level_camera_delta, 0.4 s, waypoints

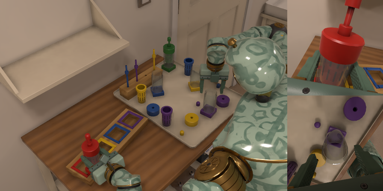R 255 878 1029, 0 100 0, 100 0 -8, 73. L -217 887 708, -67 15 73, 73 0 68, 54. Base. Camera 1017, -2 66 75, 100 4 0

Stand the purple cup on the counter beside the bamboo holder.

R501535500500500500500 L460510528500501501490 B500500500
